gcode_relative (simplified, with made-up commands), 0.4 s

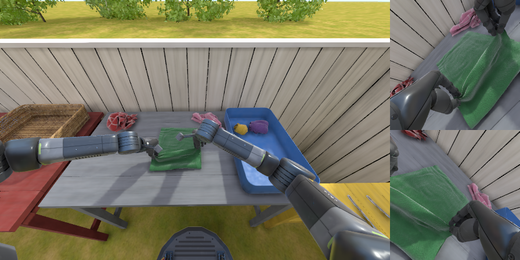R 513 -11 843, -7 -1 -100, 98 20 -7, 0, tips 15 40 124, 22 52 126, 3 50 125, -13 47 121, -28 49 109. L 470 203 825, -7 1 -100, -98 21 7, 2, tips 11 -34 125, 21 -49 125, 9 -52 127, -13 -47 121, -28 -49 109. Base. Head 0 43. Camera 95 1 1386, 70 0 -71, 0 -100 0

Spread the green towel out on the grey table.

T1 G91 G1 X11.5 Y0.9 Z-26.4 A-1.0 B2.6 C-0.2 S0.0
T2 G91 G1 X7.7 Y-0.1 Z-13.2 A0.7 B2.6 C0.1 S0.0
